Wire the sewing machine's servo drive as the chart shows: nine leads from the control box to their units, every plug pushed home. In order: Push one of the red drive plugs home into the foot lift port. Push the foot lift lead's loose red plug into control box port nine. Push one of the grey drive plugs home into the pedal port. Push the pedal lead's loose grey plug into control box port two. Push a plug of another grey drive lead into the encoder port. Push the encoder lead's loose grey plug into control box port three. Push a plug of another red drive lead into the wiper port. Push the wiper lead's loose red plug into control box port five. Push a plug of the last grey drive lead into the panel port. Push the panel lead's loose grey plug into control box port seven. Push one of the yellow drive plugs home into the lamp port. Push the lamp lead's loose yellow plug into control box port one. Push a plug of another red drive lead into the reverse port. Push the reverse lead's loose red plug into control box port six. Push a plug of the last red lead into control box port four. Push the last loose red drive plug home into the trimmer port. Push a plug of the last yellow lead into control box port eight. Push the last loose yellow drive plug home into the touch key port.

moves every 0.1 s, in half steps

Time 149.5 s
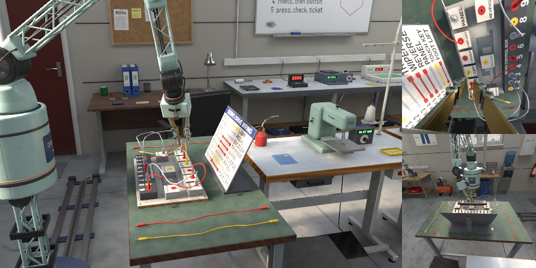C519 R474638626511592537401505516027e437447591

R455486551486528503500
R457490551486526503500
R461494550488524503500
R463496550490524503500
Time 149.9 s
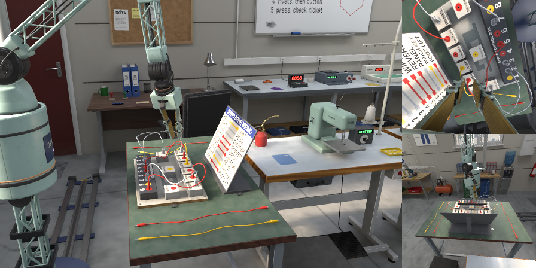C519 R466636637516595526407506535027e429440608

R467498548490522503500
R467500546490522505500
R471500546490520505500
R473498542490518505500
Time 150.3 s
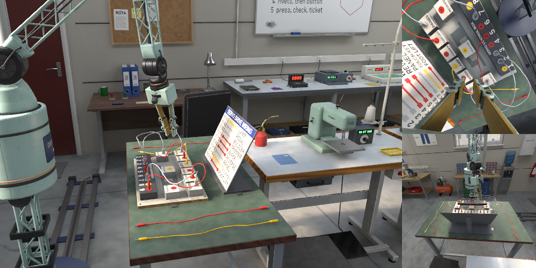C519 R460635646517597517412507548027e423438624

R476498536492516504500
R478500531492514504500
R478500529492514504500
R471498542493520508500
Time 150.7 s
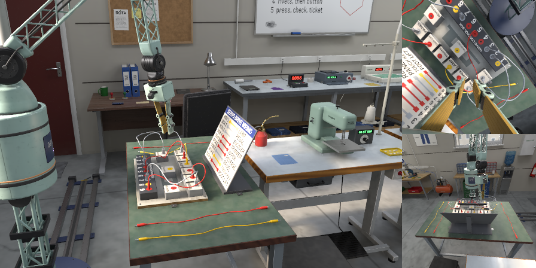C519 R454635654515599508420507559027e418437634

R462496560491526515500
R458494573491528519500
R453494581493530524500
R459490581498528526500
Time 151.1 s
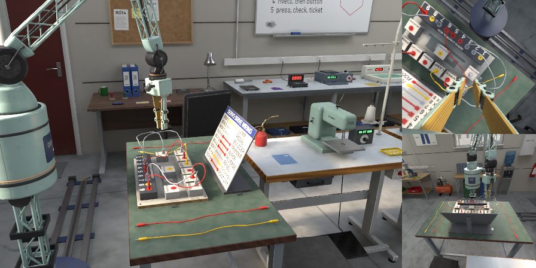C519 R447633667504600501432502573027e411437647

R468488572502528528500
R472484568504528530500
R476484566504526532500
R480484559504524532500
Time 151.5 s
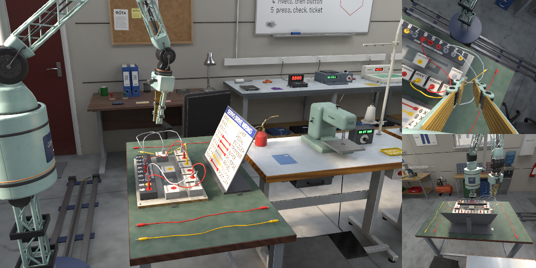C519 R439630684482598501451490587027e411440653

R481484553504524532500
R479484545502524532500
R478488537502526532500
R476494532500526532500
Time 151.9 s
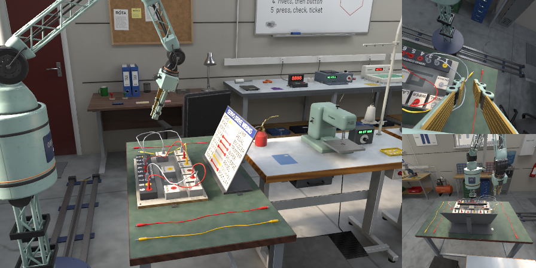C519 R434627694462592506471482594027e415447655

R469498524498524532500
R463508518496524532500
R461516514496526532500
R458526509494526532500
